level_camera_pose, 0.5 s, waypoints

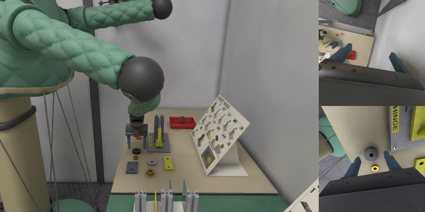R -99 566 963, 0 100 0, 100 0 3, 68. L -315 -39 1563, 0 100 0, -2 0 100, 110. Base. Camera 602, 1 33 94, 100 -3 0
R475641491500600500600500503068 L421490641500600500498500600110 B500500500

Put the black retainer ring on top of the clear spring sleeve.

R475646491
